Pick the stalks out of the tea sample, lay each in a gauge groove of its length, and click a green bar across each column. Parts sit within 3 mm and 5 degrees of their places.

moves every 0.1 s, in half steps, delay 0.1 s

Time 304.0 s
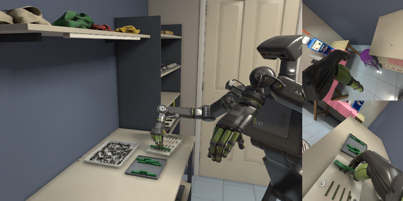C514 R514655578505599491462493408007t516535625i523558625m506557625r490543555l478542551e591611597 L553577403501600500588499548096t515512623i521394624m504394625r487393622l472396602e630555365

R502506498t500514495i499492497
R504506498
R504506498
R502496500
R502496500
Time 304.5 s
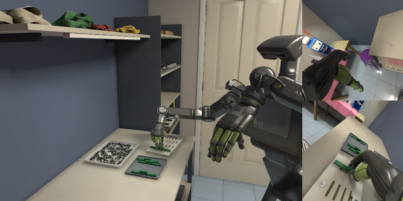C514 R514656578505599491462493408007t515535625i523558625m506557625r490543555l478542551e591611597 L553577403501600500588499548096t515512623i521394624m504394625r487393622l472396602e630555365

R502498498
hold
hold
hold
hold
hold
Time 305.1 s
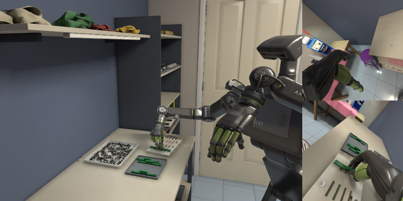C514 R514656578505599491462494408007t515535625i523558625m506557625r490543555l478542551e591612597 L553577403501600500588499548096t515512623i521394624m504394625r487393622l472396602e630555365

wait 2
R502500498t501522492i499489496m500492496r500500501
R502504498t502530487i498485494m499487494
R504508498t502531486m499487493
R504510498i497485494
R504514500r500500499
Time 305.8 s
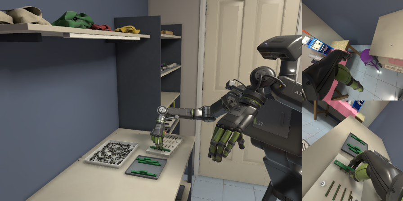C514 R514657578504600491462493408006t515536624i524557625m505556625r490543556l478542551e591612597 L554577403501600500588499548096t515512623i521394624m504394625r487393622l472396602e630555365

R502518500
R502522498
R504526498t503531485m500487493
R500500500
R502498500
